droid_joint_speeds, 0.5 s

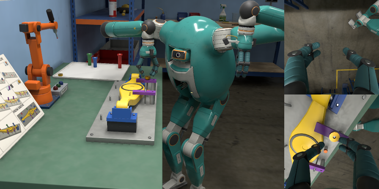R joints 107 44 -63 124 94 -96 -63, 356 -21 920, 1 4 -100, -97 23 0, 37, tips 0 -27 146, 12 26 146, -12 27 147. L joints 117 131 -75 122 -65 102 -119, 296 464 1034, 0 -1 -100, -76 -65 1, 59, tips 0 39 145, 12 -38 147, -12 -38 147. Torso joints 402. Base. Camera 1324 1056 1330, -62 -71 -34, -76 65 3

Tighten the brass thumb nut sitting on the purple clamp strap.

[-0.02, 0.00, 0.03, 0.01, 0.04, -0.05, -1.56, 0.71, 0.000, 0.000, 0.000, 0.000, 0.000, 0.000, 0.000, 0.000, 0.000, 0.00, 0.00, 0.00, 0.00, 0.00, 0.00, 0.00, 0.52, 0.000, 0.000, 0.000, 0.000, 0.000, 0.000, 0.000, 0.000, 0.000, -0.001, 0.000, 0.000, 0.000]
